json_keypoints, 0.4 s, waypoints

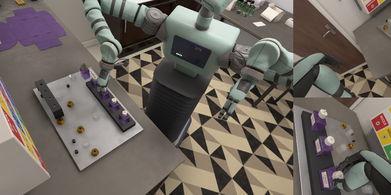R 445 -272 91, -13 -13 -98, 97 18 -15, 14, tips 12 26 104, 20 53 105, 5 53 105. L 413 227 311, 0 0 -100, -100 0 0, 81, tips 13 10 103, 18 -89 104, 3 -90 105. Base. Camera 905 119 784, -60 -22 -77, -49 86 14
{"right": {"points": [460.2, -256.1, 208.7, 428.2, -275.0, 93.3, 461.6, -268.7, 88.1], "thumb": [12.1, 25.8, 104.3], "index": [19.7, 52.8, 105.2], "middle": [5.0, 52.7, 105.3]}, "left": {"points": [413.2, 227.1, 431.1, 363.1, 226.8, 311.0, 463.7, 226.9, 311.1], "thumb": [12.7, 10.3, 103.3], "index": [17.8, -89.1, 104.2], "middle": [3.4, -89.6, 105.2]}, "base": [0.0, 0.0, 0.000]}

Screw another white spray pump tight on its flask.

{"right": {"points": [467.3, -273.8, 209.0, 437.6, -267.2, 92.5, 453.3, -279.3, 89.6], "thumb": [13.5, 38.0, 100.8], "index": [18.9, 48.0, 103.5], "middle": [4.8, 45.4, 102.4]}, "left": {"points": [413.1, 227.2, 430.8, 363.0, 226.9, 310.7, 463.6, 227.0, 310.8]}, "base": [0.1, 0.1, 0.000]}
